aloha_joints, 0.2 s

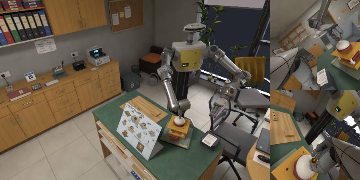R joints 88 36 -125 39 -27 96 23, 667 -238 219, 0 1 -100, -94 33 0, 20, tips 16 32 134, 25 68 135, 7 70 136, -11 43 71. L joints 49 44 -61 105 32 -32 36, 697 30 231, 28 -31 -91, -62 67 -42, 104, tips 9 10 133, 25 -112 135, 6 -113 135, -11 -113 131. Torso joints 915. Base. Camera 1665 -641 1183, -83 3 -56, 7 100 -5
[0.853, 0.761, -1.072, 1.831, 0.554, -0.563, 0.629, 1.00, 0.009, 0.010, 0.133, 0.025, -0.112, 0.135, 0.006, -0.113, 0.135, -0.011, -0.113, 0.131, 1.527, 0.634, -2.180, 0.686, -0.477, 1.681, 0.402, 0.20, 0.016, 0.032, 0.134, 0.025, 0.068, 0.135, 0.007, 0.070, 0.136, -0.011, 0.043, 0.071, 0.915, 0.000, 0.000, 0.000]

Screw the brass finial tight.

[0.853, 0.760, -1.071, 1.832, 0.554, -0.563, 0.630, 1.00, 0.009, 0.010, 0.133, 0.025, -0.112, 0.135, 0.006, -0.113, 0.135, -0.011, -0.113, 0.131, 1.543, 0.594, -2.202, 0.657, -0.541, 1.730, 0.274, 0.19, 0.015, 0.033, 0.133, 0.025, 0.069, 0.135, 0.007, 0.070, 0.136, -0.011, 0.043, 0.071, 0.915, 0.000, 0.000, 0.000]
